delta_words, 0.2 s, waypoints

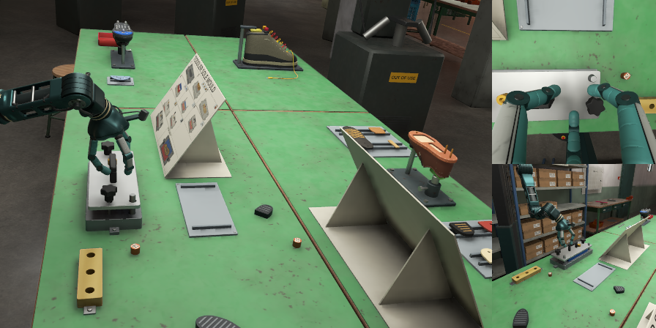R -256 600 1136, 26 97 2, -26 9 -96, 50, tips 0 -33 152, 29 17 152, -29 17 152. Base. Camera 746, 5 44 90, 99 -11 0

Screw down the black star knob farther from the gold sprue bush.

R left 7 down 2 near 23 cw 6 tipleft 7t500500500i500500500m500500500 B500500500
